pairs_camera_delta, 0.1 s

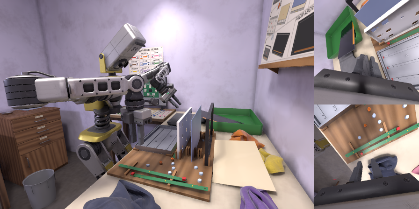R -72 132 565, 4 98 20, 79 9 -60, 26. L 138 2 1003, 70 70 17, -64 71 -29, 18. Base. Camera 401, -4 -98 -20

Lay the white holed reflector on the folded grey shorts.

R: position x=+0 y=+0 z=+0 rotation rx=+0.1 ry=+0.0 rz=+0.0 | L: position x=+1 y=+9 z=-28 rotation rx=+2.2 ry=+6.4 rz=-6.8 | base forward=+0 left=+0 turn_left=+0.0
